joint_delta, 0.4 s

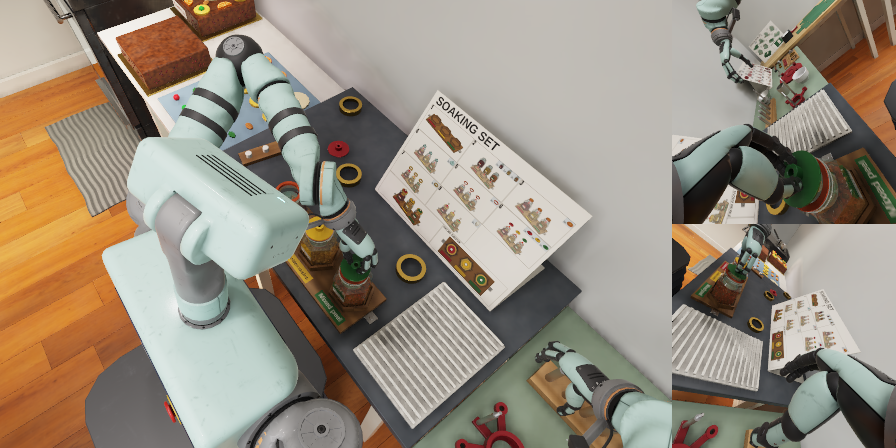R joints 86 109 -71 106 155 -74 -27, 442 -371 1053, 0 0 -100, 51 86 0, 67, tips 13 0 104, 20 79 106, 6 79 106. L joints 112 59 -86 137 91 -52 58, 339 1 995, 0 0 -100, -36 93 0, 11, tips 13 -27 104, 21 -51 105, 5 -50 105. Torso joints 206. Base. Camera 65 -275 1745, 33 42 -84, 81 -59 2

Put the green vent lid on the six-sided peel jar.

R500500500500500500500501t500500500i500500500m500501500 L483495494504470500511489t501485495i497509497m500507497 B500500500
